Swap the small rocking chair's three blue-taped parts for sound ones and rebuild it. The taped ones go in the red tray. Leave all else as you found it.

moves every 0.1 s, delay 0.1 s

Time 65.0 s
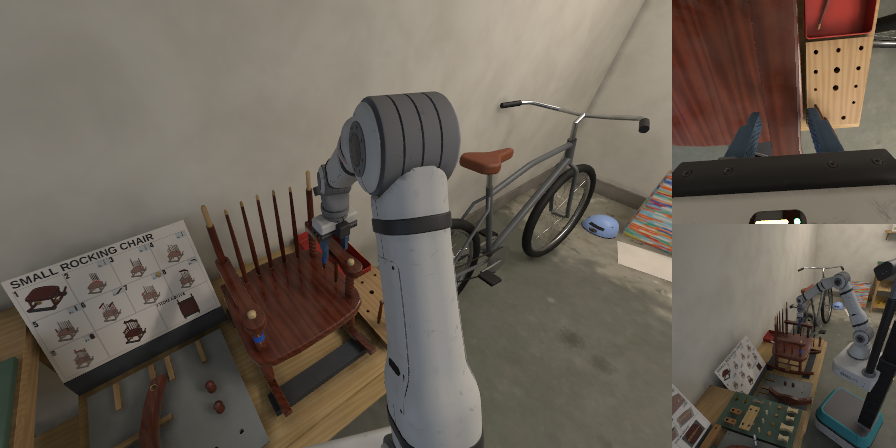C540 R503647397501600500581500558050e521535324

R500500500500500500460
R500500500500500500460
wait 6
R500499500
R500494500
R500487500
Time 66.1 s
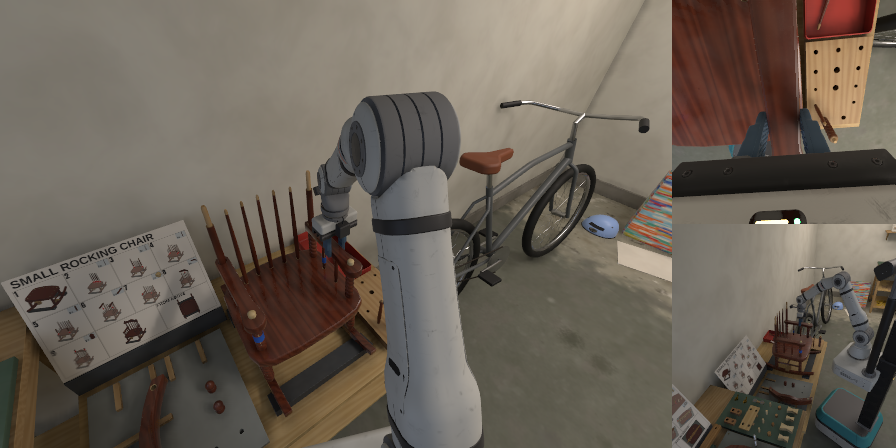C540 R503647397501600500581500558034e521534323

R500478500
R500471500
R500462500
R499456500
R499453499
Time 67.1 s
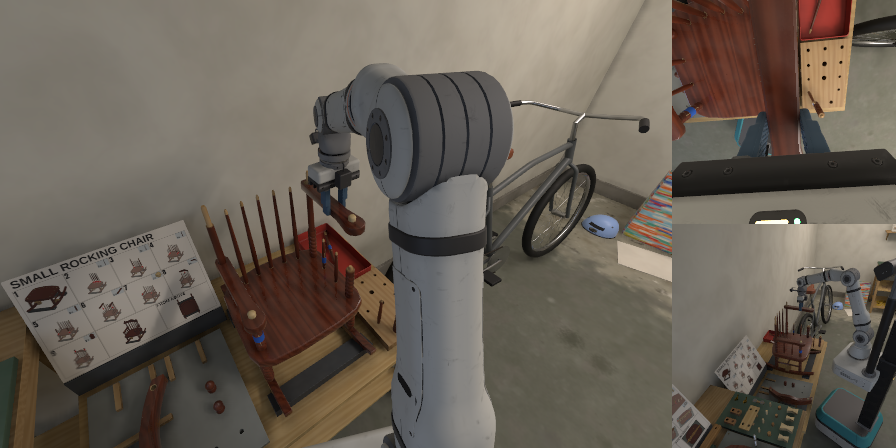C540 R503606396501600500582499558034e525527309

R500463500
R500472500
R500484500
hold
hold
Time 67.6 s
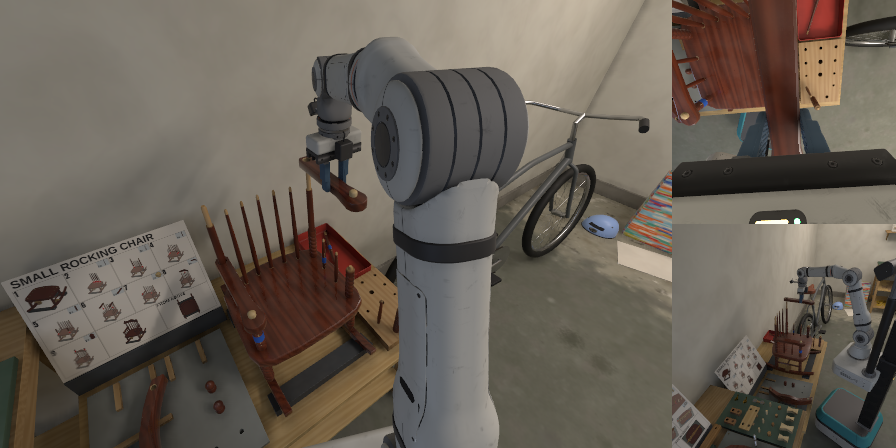C540 R503594396501600500582499558034e525526307

hold
R494496494
R487495486501499501500
R482506477
R482523472
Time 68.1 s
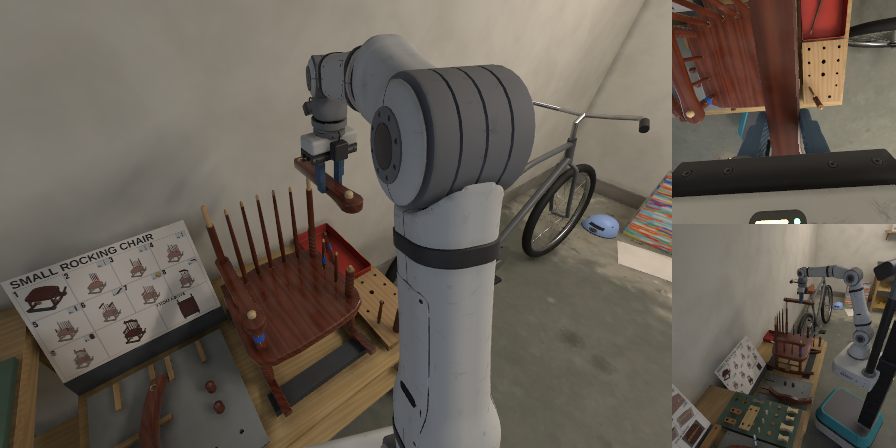C540 R499594391500600501581499558034e525524303

R484538473499500500500
R487545477
R489548482
R489549486
R489551490
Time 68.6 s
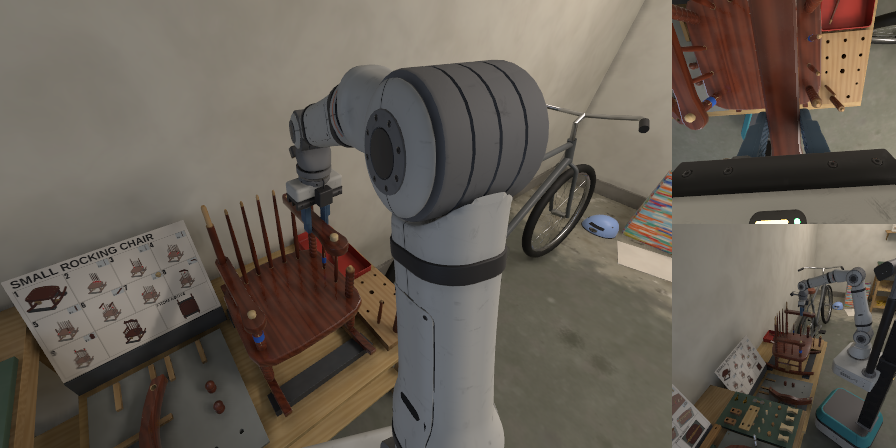C540 R492617380500600500581500559034e523524301

R488552493
R489551494
R489551494
R488551494
R488551495
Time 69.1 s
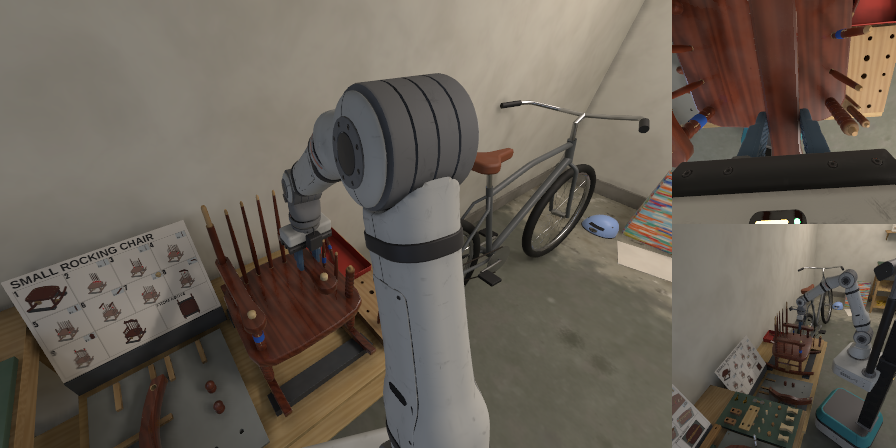C540 R485645377500600500581500559034e516529311

R489551496
R491550495
R494544497
R497536498
R500526499
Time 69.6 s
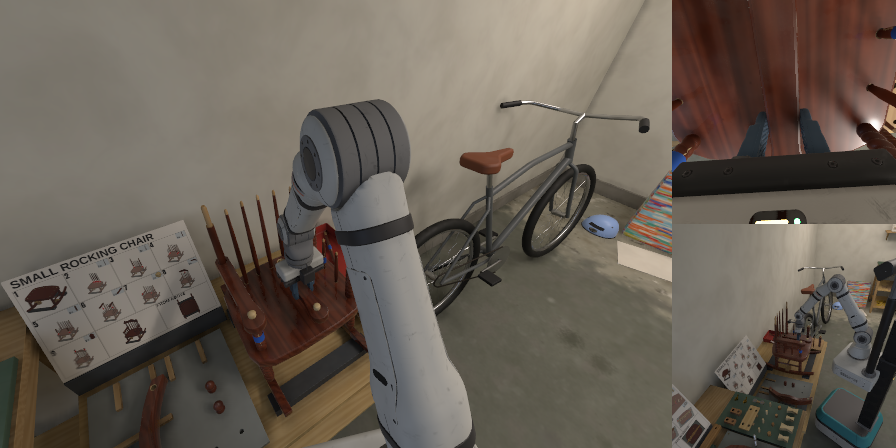C540 R481669375500600500581500559034e508538324

R500518499
R500512500
R500510500500500499518
R500505500
R500501500
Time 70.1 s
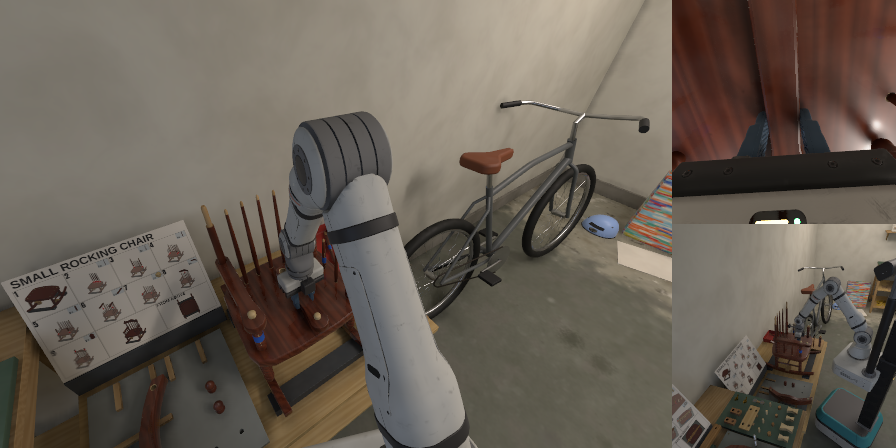C540 R481676375501600500581500559039e505542328

hold
hold
hold
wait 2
R500488500
R500476500500501500474
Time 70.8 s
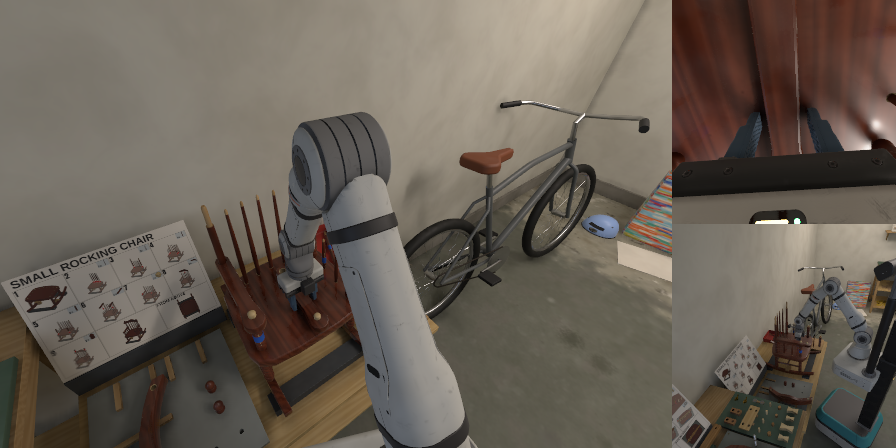C540 R481675375501600500581500559052e506541327

R502466501497505501500
R505465502493509501500
R507470505488514502500
R509477506484519503500
R509483507481521504500
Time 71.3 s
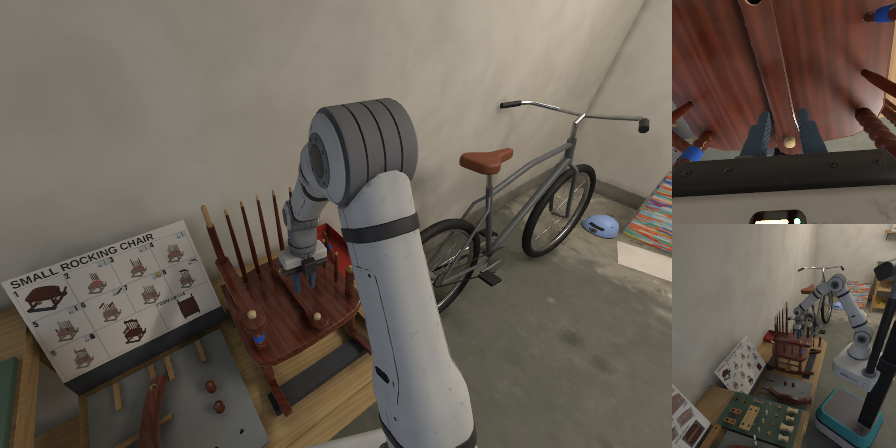C540 R484659377497599485591509541026e512537324

R509485508480521505500
R510485510481521505500
R511484511481521505500
R512484512481521506500
R513484512481521506500
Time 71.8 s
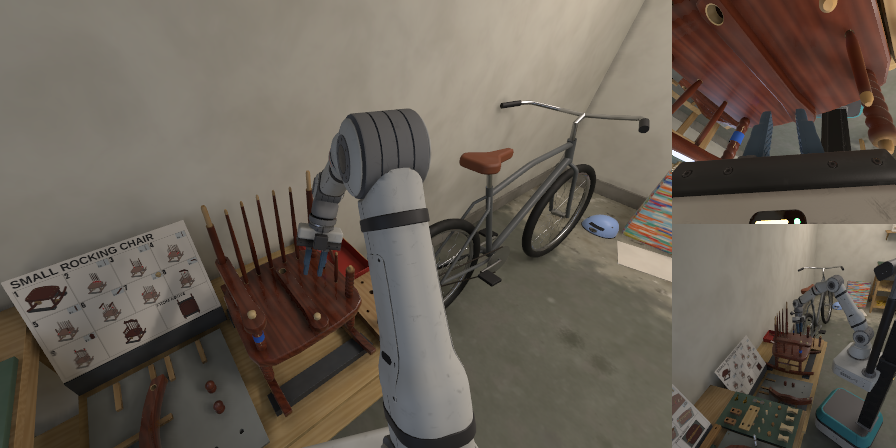C540 R489651382477587457597525498026e520544335

R513484513481521505500
R513484514480521505500
R513485515480520506500
R514485517480520506500
R515487521480520506500
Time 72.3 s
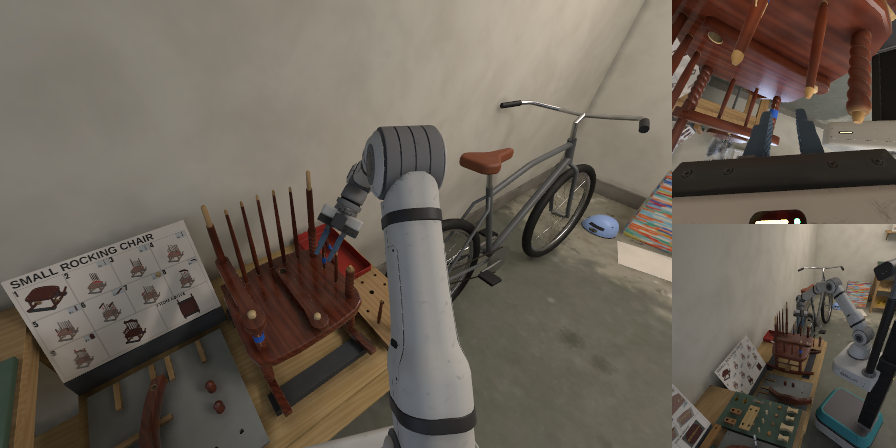C540 R496642390451566443586525455026e530553346

R516491524481521506500
R516498526481522506500
R514504527482522506500
R510512528483522507500
R505517527484522508500
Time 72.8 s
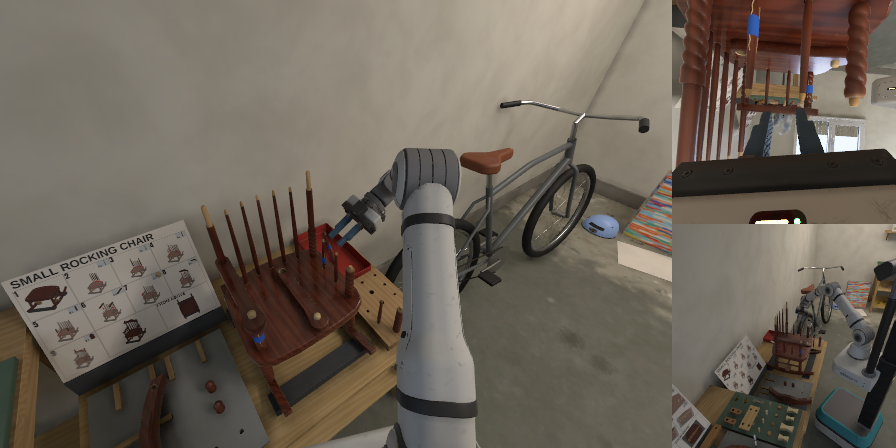C540 R503642403424541449559511420026e542567356

R495522522485521508500
R486523515488519507500
R479518504493512504500
R478511496497505501500
R480505493
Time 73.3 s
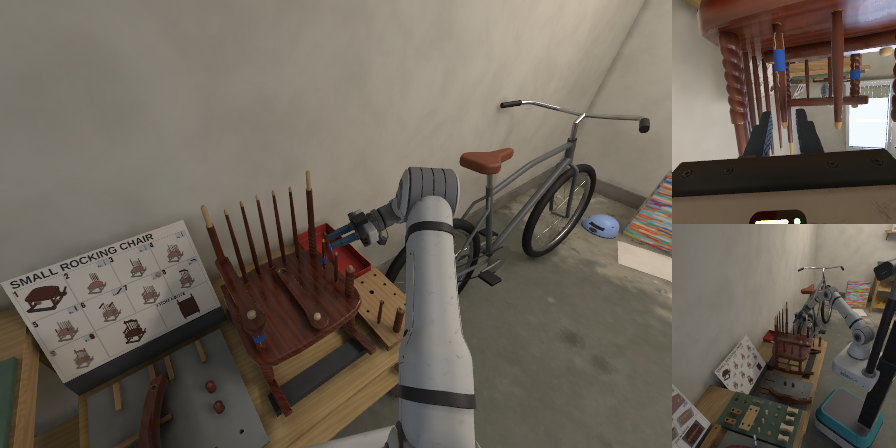C540 R496651409410525465536500407026e543575360

R485504494
R492502497
hold
hold
hold
R500500499500500500474
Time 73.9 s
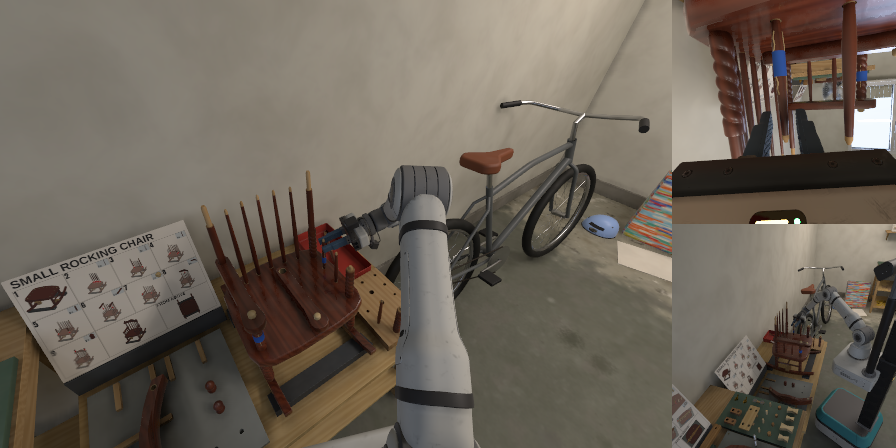C540 R492652408410526465536500407026e541575360

hold
hold
hold
hold
hold
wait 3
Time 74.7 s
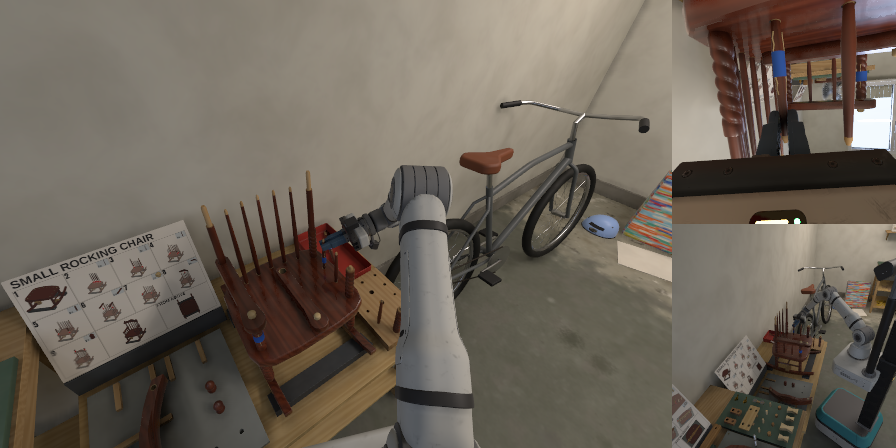C540 R492653407410526465536500407008e541575360

hold
R500495500
R500488500
R500482500
R500480500
R501479501503498499500
R503480503508495496500
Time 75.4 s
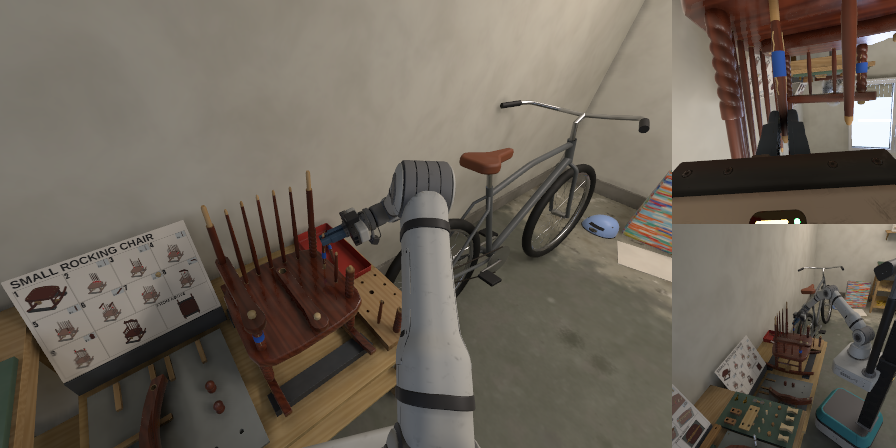C540 R492645408410526465536500407008e541569357

R505488507514492493500
R508503510518489491500
R510516512520487489500
R511522514521487488500
R510525515521487488500
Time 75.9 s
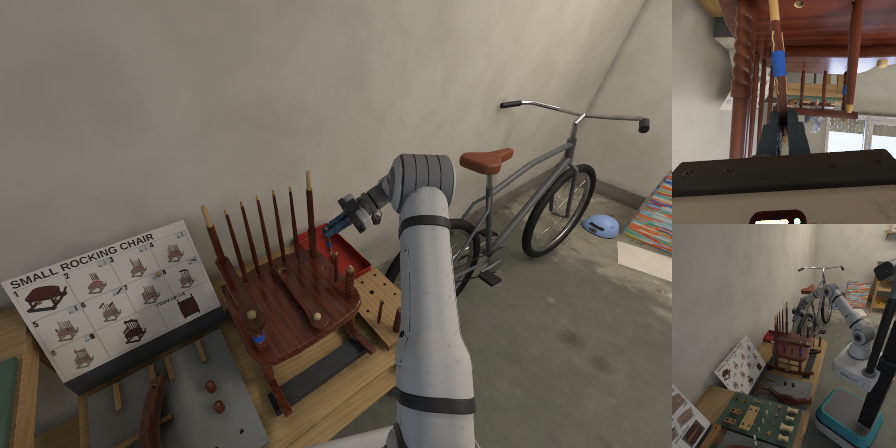C540 R496646412422549461553519418008e538568356

R511529516520486488500
R511533517520486488500
R512535518521486488500
R512534518521486488500
R512534519520486488500
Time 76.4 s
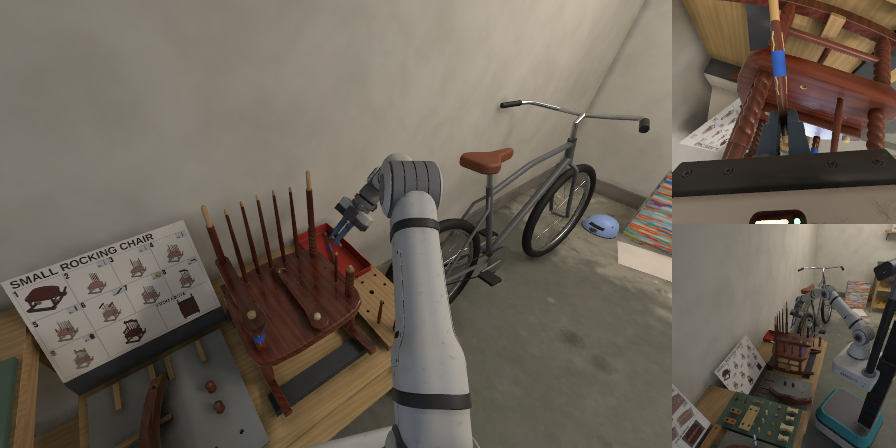C540 R502662421444576467576532444008e535573359

R512533521520486488500
R513533521519485488500
R512533521519485488500
R512534522519485488500
R512534522520485488500
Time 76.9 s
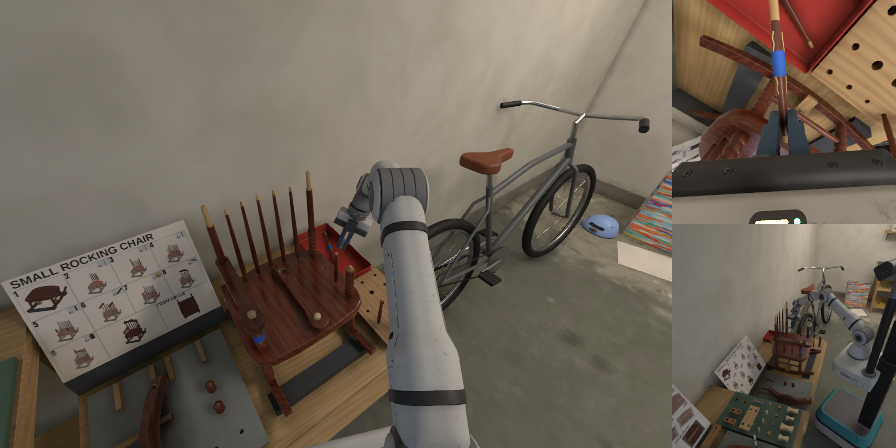C540 R508679432468594485593528478008e531578361

R512534522520485488500
R511532521519485488500
R511530520519484488500
R510531518518485489500
R507534515516486490500
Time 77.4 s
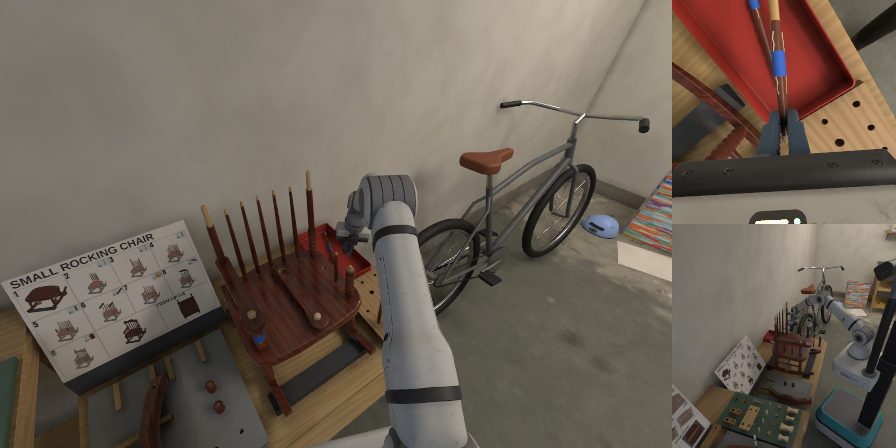C540 R514696444488599512599510513008e527583363

R504535510511490493500
R502530505506495497500
R501520501
hold
hold
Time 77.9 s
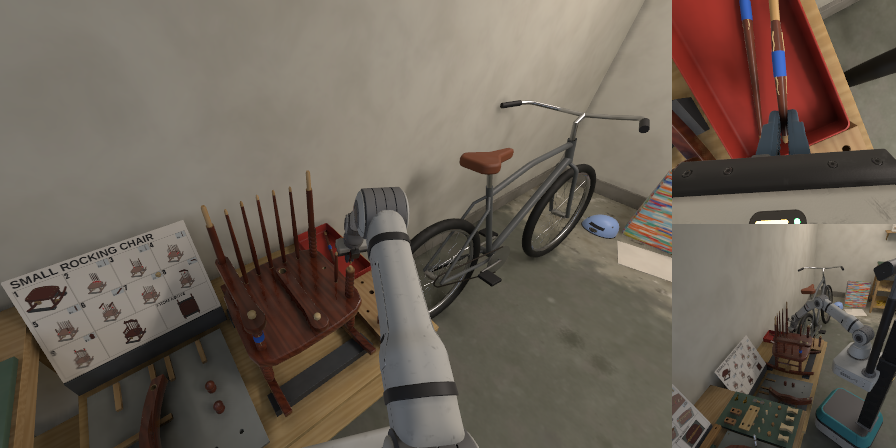C540 R515711448493597524597500525008e526590366

hold
hold
R501511500
R501521500500499499500
R501528500
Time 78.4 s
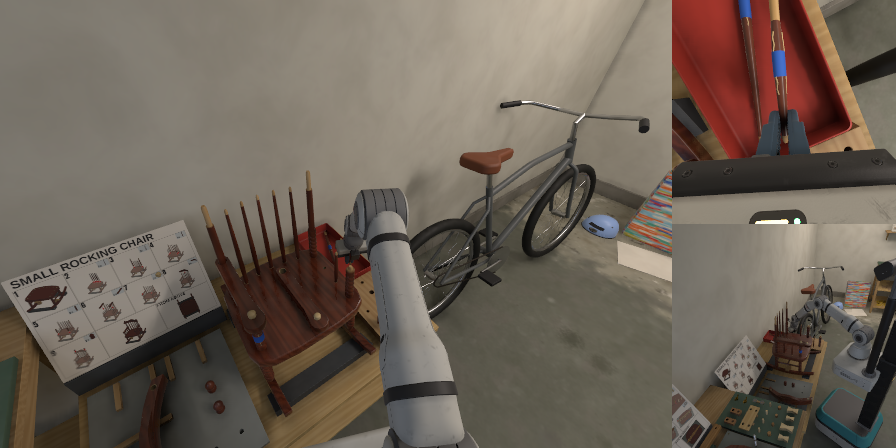C540 R515713448493597524597500525008e526594367

R500526500
R500521499
R500515500500500500516
hold
hold
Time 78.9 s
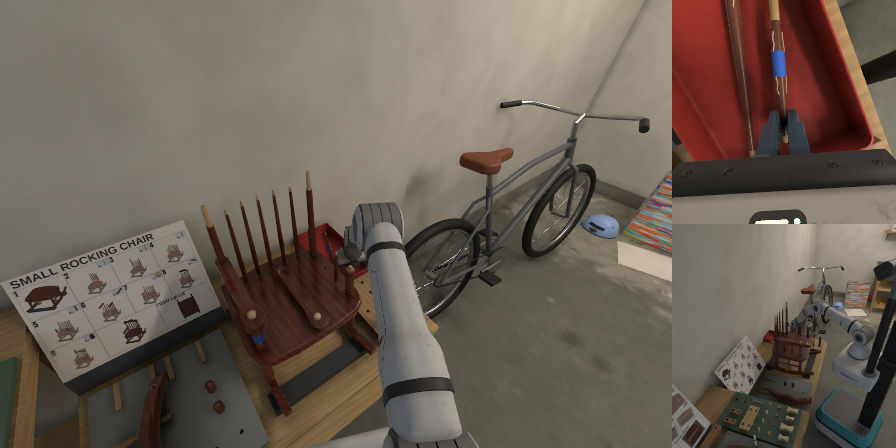C540 R516724448494597524596499526013e526602368

hold
hold
hold
R500490500
R500479500
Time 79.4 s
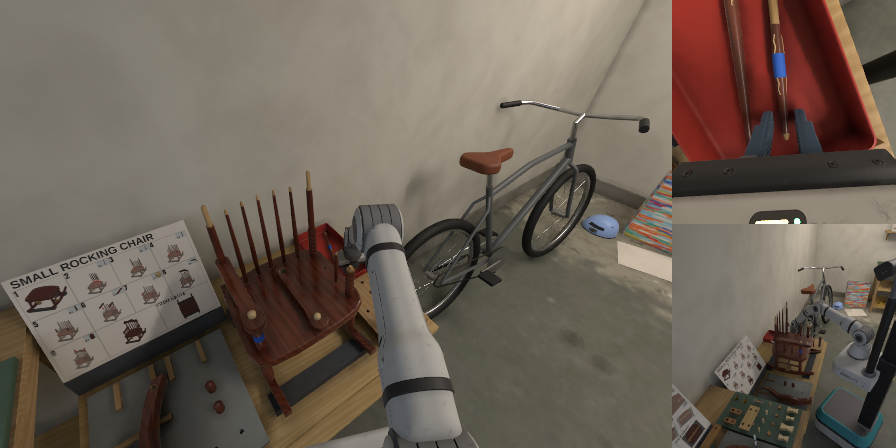C540 R516724448494597524597499526024e526601368

R500469500
R501464498
R504461490499497500500
R508460480497493499500
R512464469496489497500
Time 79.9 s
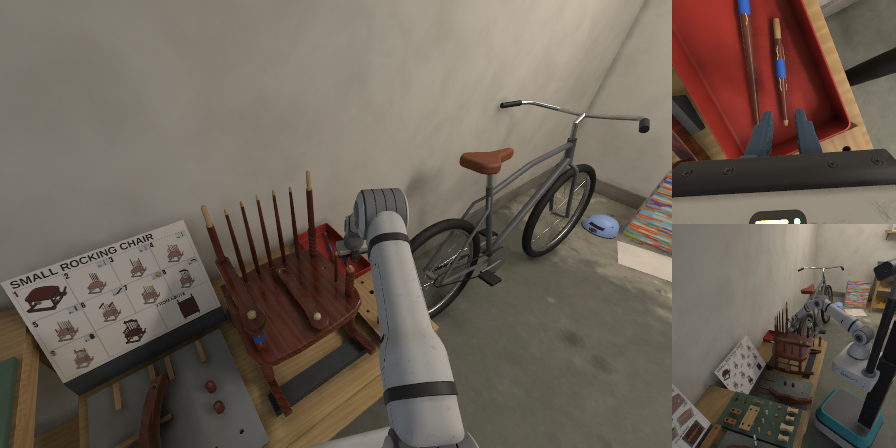C540 R517707445493597523596499529024e527584364

R515470461495487497500
R517474456495487497500
R518475455495488497500
R518475454495488497500
R518476454495488497500
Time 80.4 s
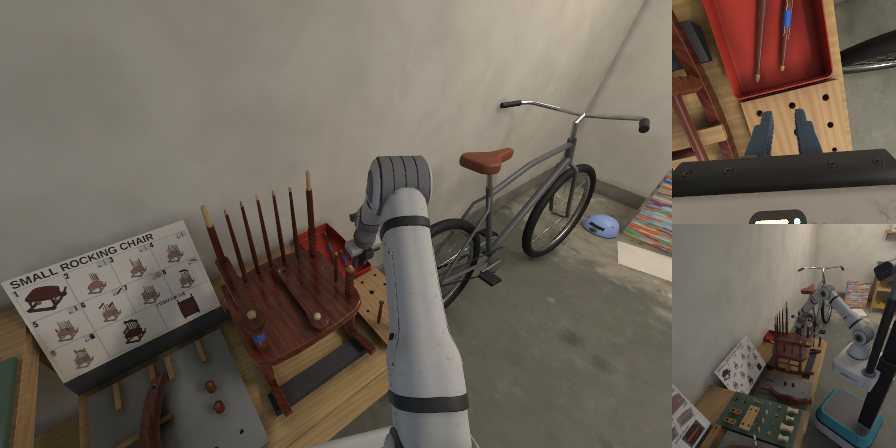C540 R525692425494599515587498549024e532563353

R518477453495488497500
R518478453494488497500
R517479453494487497500
R517481453495487497500
R515490454495486497500
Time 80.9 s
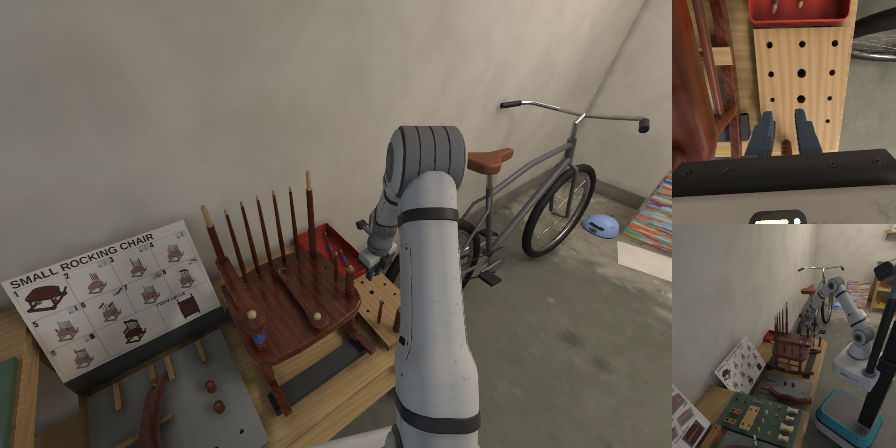C540 R534680400497600506574499567024e536546340

R512500458495487497500
R507512474496492498500
R502518490498497499500
R500514498499499499500
hold
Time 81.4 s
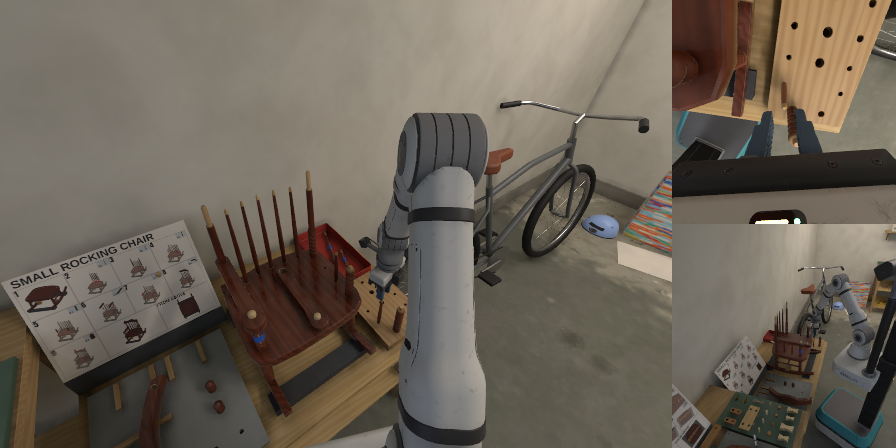C540 R538684387500600500563500577024e537546339

hold
R500500500
R500502501
R500508501
R500515501
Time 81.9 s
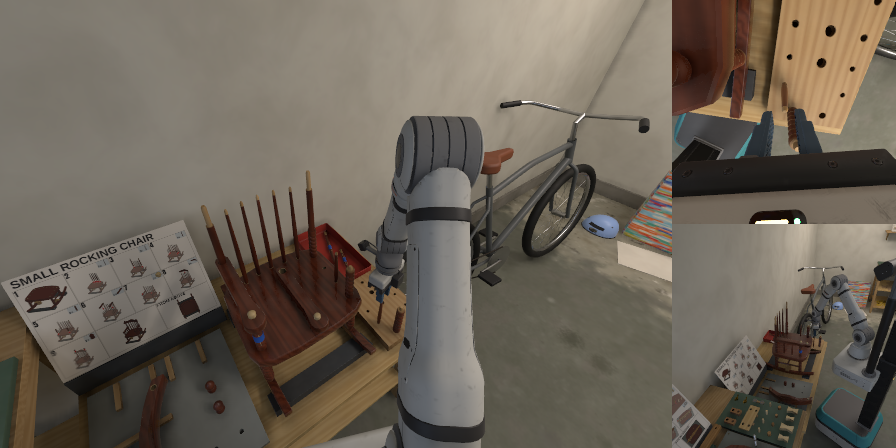C540 R538685387500600500563500577024e537547340

R500520501
R500520500
R500518500
R500514500
R500507500
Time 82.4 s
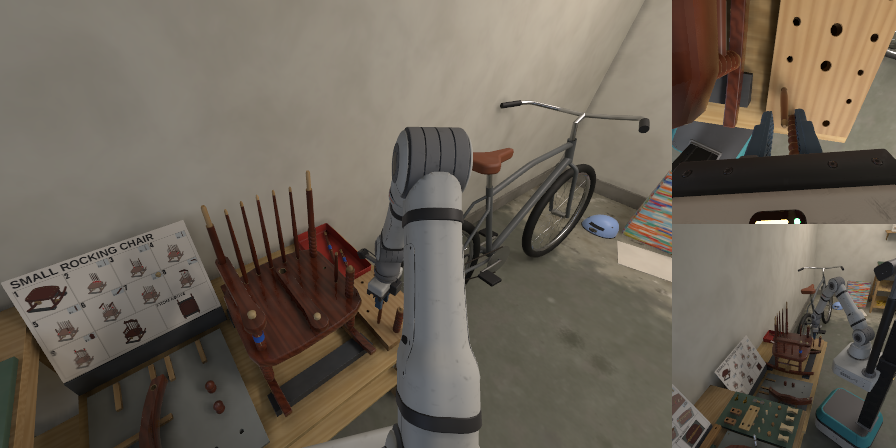C540 R538694387500600499563500577024e537553346

hold
hold
R500500500500500500476
hold
hold
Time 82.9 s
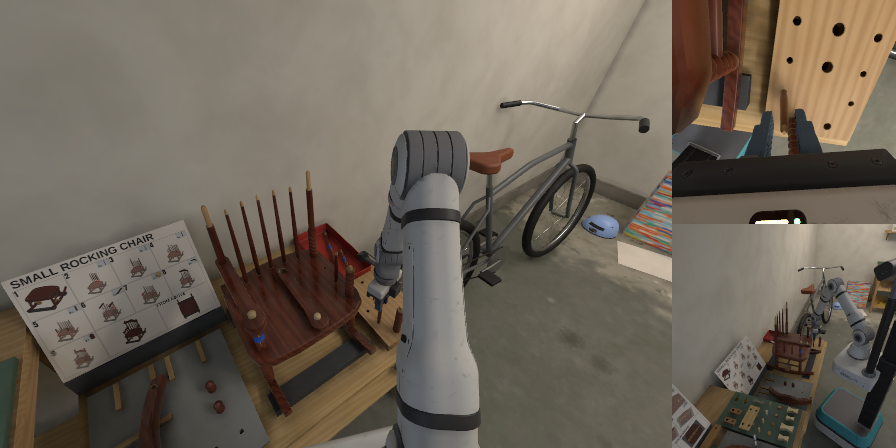C540 R538695387500600500563500577018e537553346

hold
hold
hold
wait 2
R500492499
R500484500
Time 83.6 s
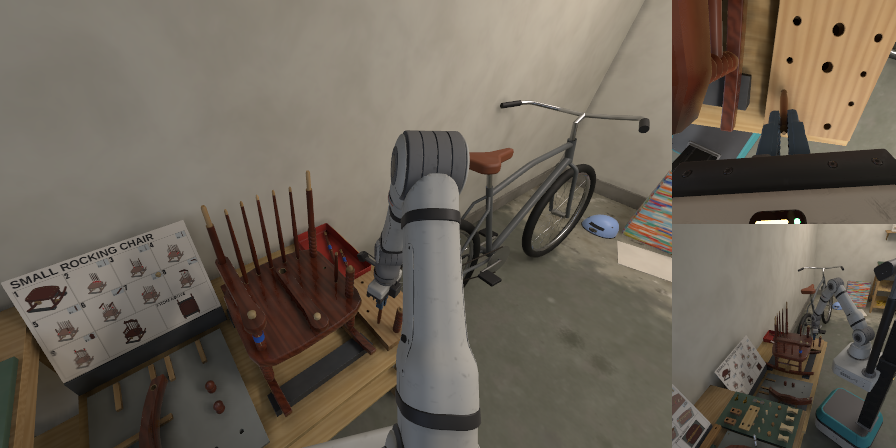C540 R538695387500600500563500577008e537553345

R500478500
R500476501
R498468503500501500500
R495459505500502500500
R489453511500504500500
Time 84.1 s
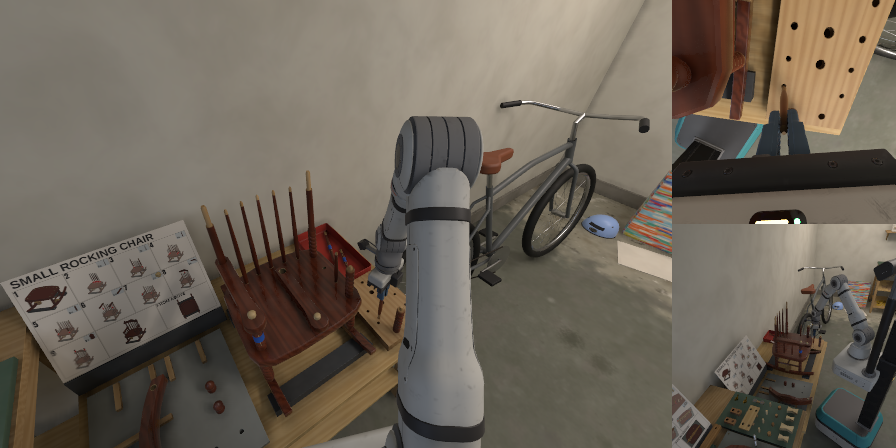C540 R537679388501600500564500577008e536543336

R483452515500506501500
R477453518500506501500
R473455518500505500500
R469457518500505500500
R467458518500506500500
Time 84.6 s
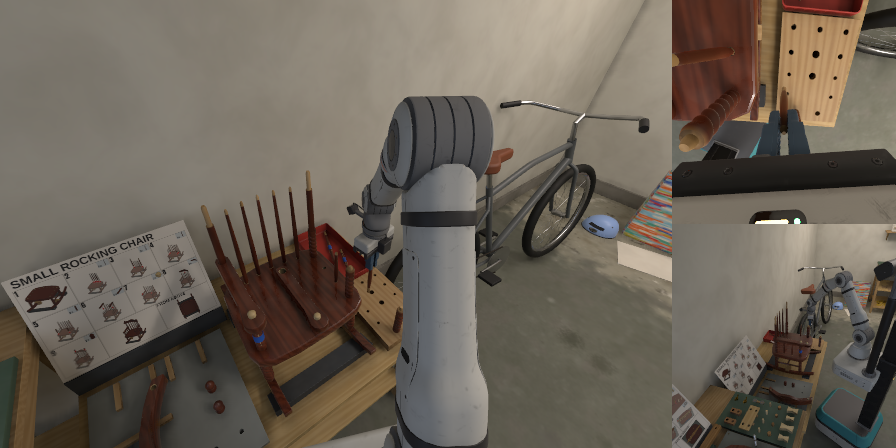C540 R525655396501600500572499570008e530536326

R466459517500506501500
R464460516500506501500
R462464518500506501500
R460471520500506500500
R462485521500505500500
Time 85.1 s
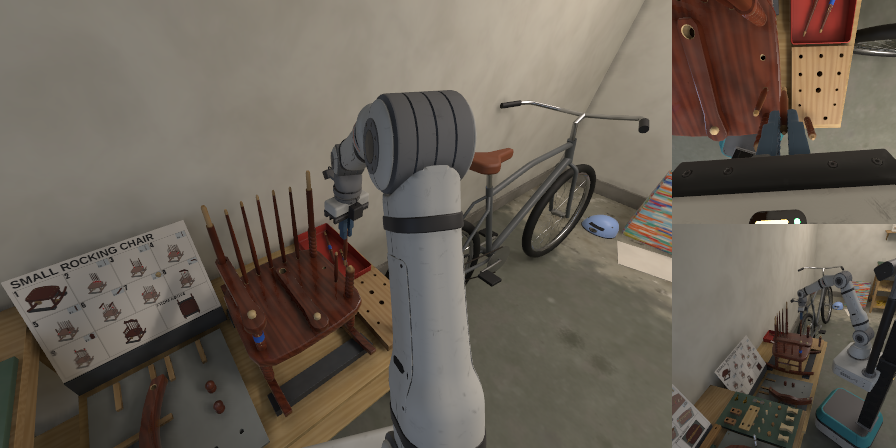C540 R506636406500600500579499561008e523535325

R468499519500504500500
R481509512
R492511504
R499509499
R501506499
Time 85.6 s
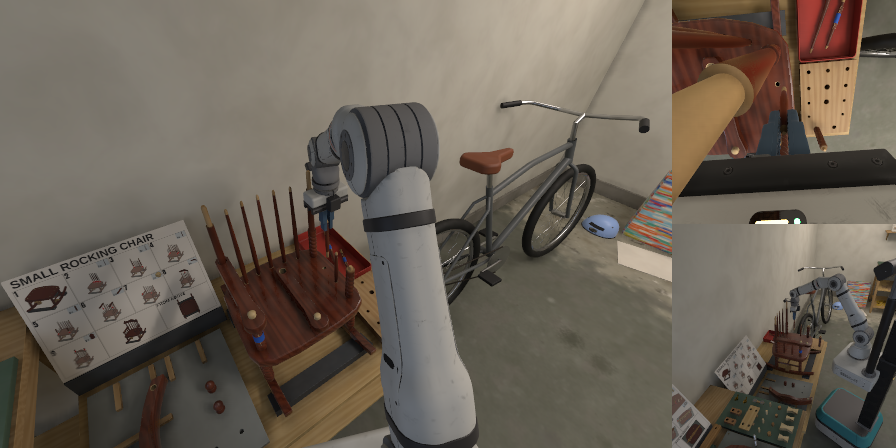C540 R497638411501600500581499558008e519539330

R501504500
hold
R500500500
hold
R499501499
R496507497
R493512494
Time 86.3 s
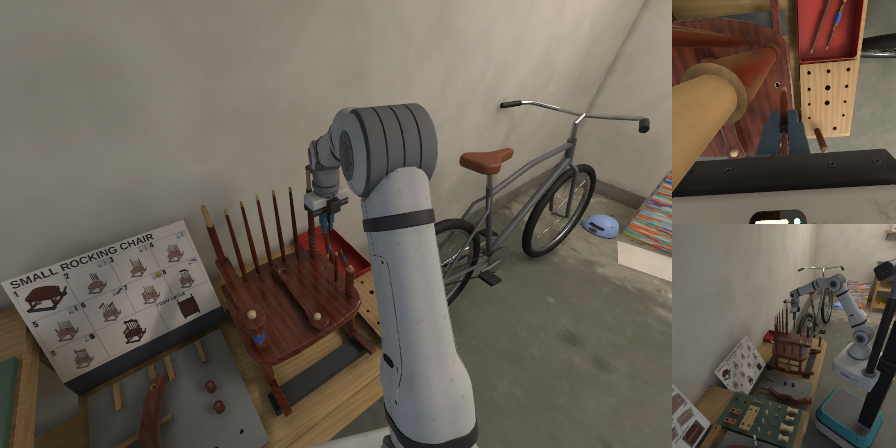C540 R497640410501600501581499558008e518540330

R493515494
R495514495
R498512498
R499511499
R500510500
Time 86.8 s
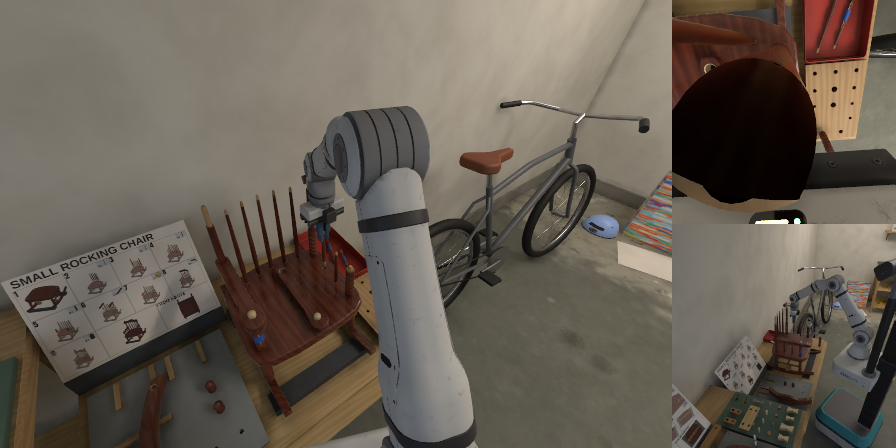C540 R494647408501600500581499558008e517541332

R500509500
R500506500
hold
hold
hold
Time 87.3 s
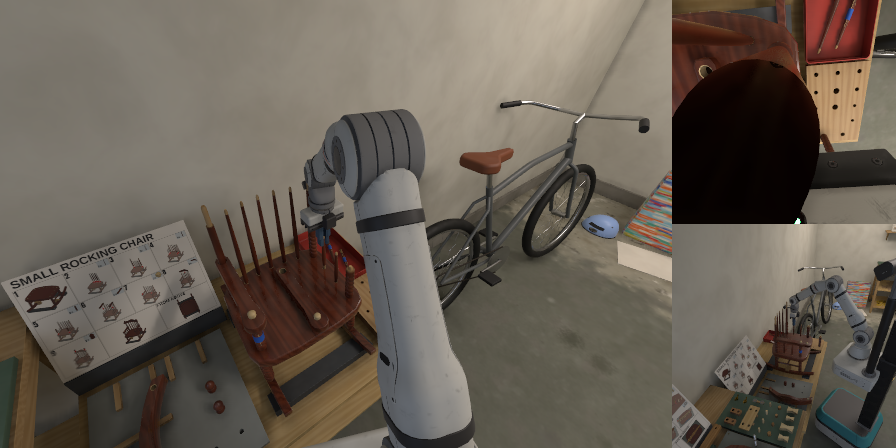C540 R494650408501600501581499558008e516542333

R500504500
R500507500
R500510500
R500508500500500500518
R500505500
hold
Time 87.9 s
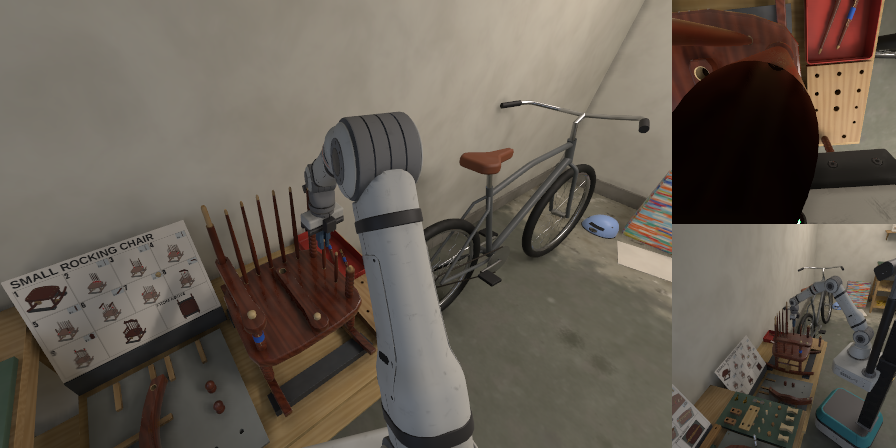C540 R494654408501600500581499558016e516544334

hold
hold
hold
R500490500
R500478499500500500526
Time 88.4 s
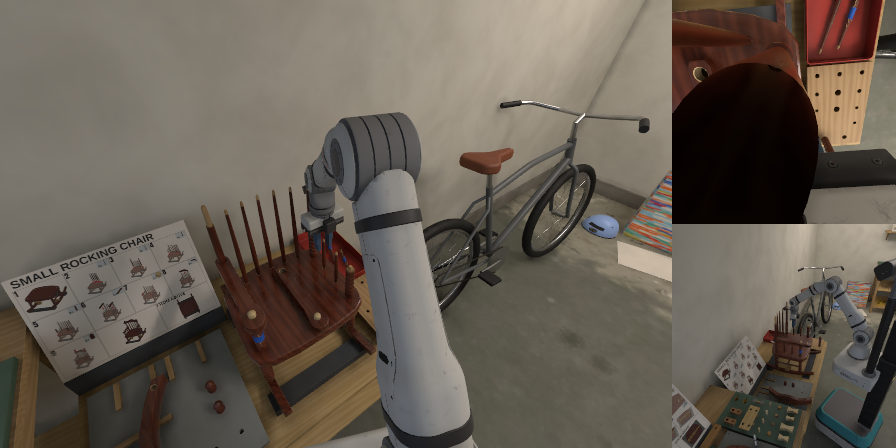C540 R494654408501600500581499558026e516543334

R501467498
R502464493
R506470478
R507481461
R495495455
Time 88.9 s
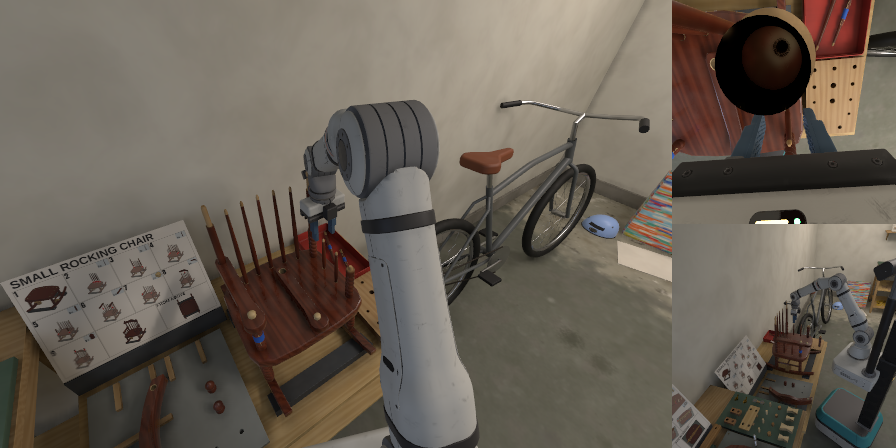C540 R496639402501600501581499558051e519534322

R479507457
R470516460499500500500
R471520461
R476526465499500500500
R481532473
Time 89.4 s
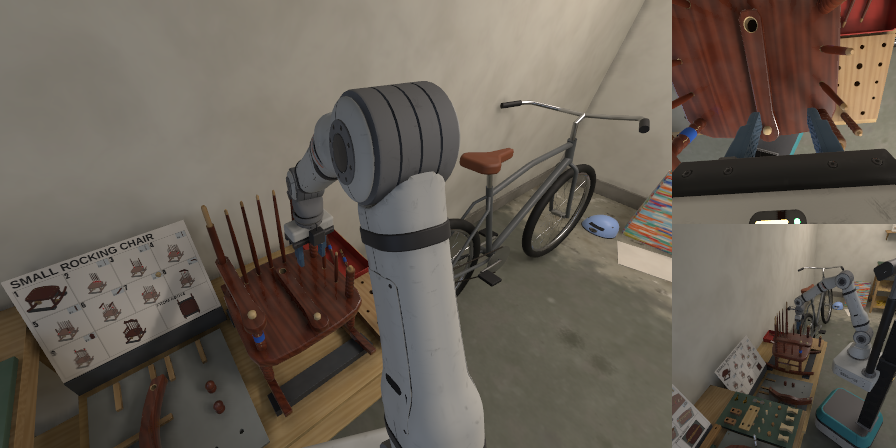C540 R485644381501600501581499558052e514530313

R489531485
R496525494
R500514498
hold
hold
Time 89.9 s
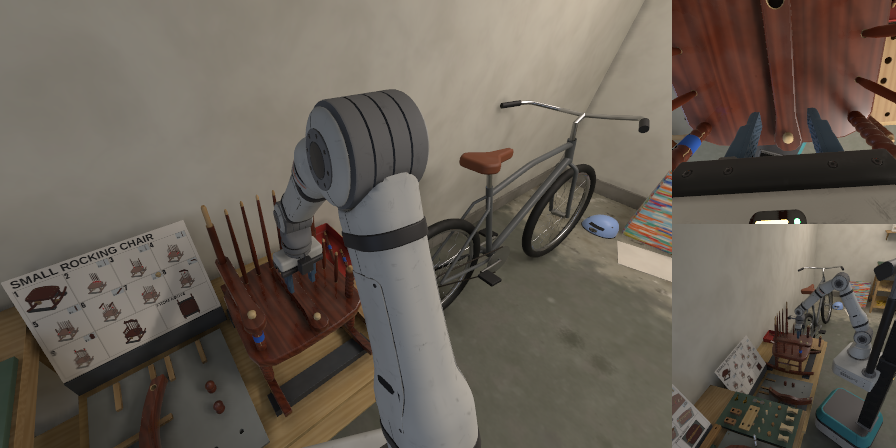C540 R481657375501600500581499559052e511533316

hold
R500509501
R500519500
R500526500
R500527500
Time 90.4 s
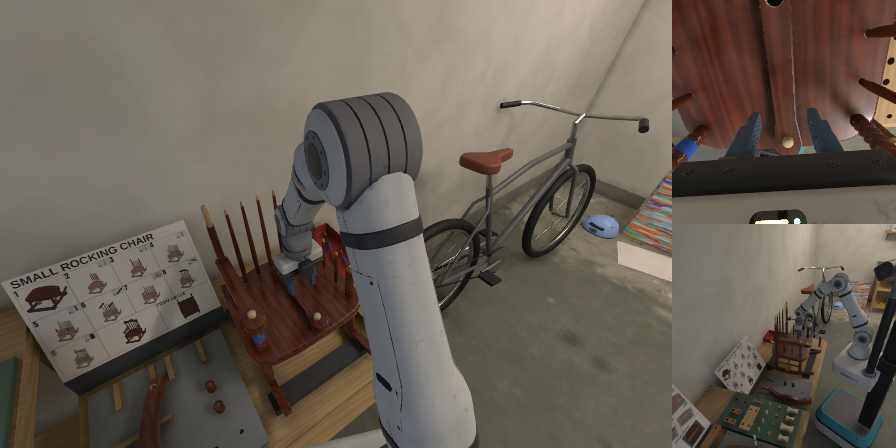C540 R481662375501600500581500559052e509535320

R500528500
R500527500
R500521500
R500515500
R501508500
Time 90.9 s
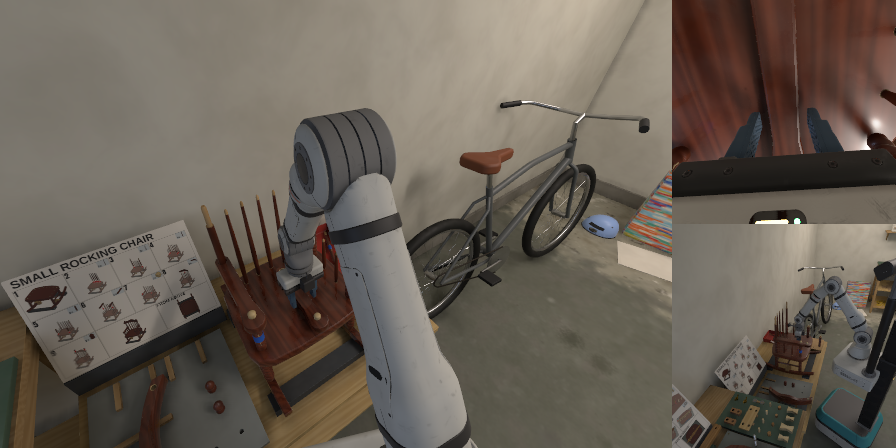C540 R481675375501600500581500559052e506541327

hold
hold
R500499499500500500460
R499500499500500500460
R500500500500500500460
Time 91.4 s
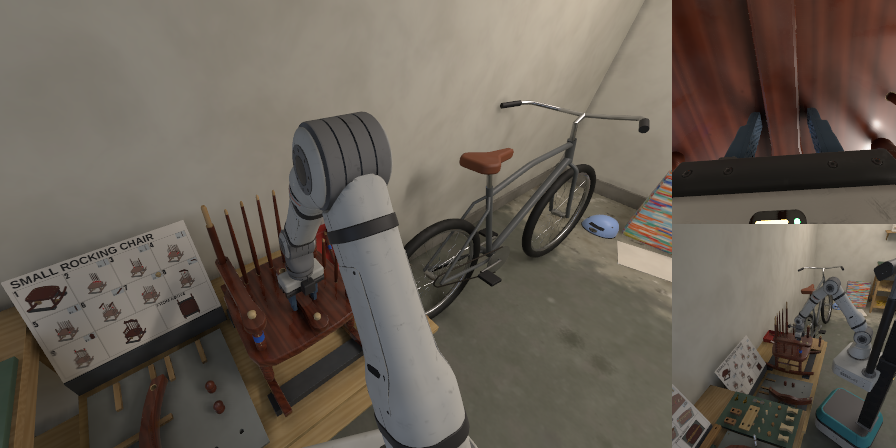C540 R481676375501600500581500559047e506542328

R500500500500500500460
R500500500500500500463
hold
hold
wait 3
R500490500
